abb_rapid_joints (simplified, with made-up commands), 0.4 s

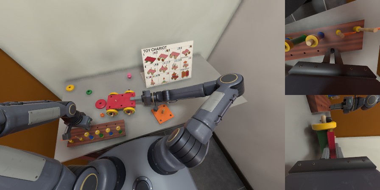R joints 57 59 44 120 49 33 -62, 414 -68 76, 25 96 -14, 4 14 99, 17. L joints -18 17 -22 131 -25 36 -3, 323 230 51, -2 1 -100, 35 94 0, 12. Torso joints 487. Base. Camera 41 -22 669, 54 -17 -82, -29 -96 0
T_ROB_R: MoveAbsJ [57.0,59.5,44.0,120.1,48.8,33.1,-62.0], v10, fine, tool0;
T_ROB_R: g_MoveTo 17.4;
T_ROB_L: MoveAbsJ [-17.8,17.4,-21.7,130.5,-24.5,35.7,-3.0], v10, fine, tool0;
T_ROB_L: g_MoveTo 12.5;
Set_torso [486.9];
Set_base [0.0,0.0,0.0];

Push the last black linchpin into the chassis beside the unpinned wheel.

T_ROB_R: MoveAbsJ [57.4,60.0,44.1,119.9,48.8,33.6,-62.3], v10, fine, tool0;
T_ROB_R: g_MoveTo 7.3;
T_ROB_L: MoveAbsJ [-21.6,10.3,-19.4,125.6,-22.3,48.9,-2.2], v150, fine, tool0;
T_ROB_L: g_MoveTo 0.0;
Set_base [0.1,-0.1,0.0];
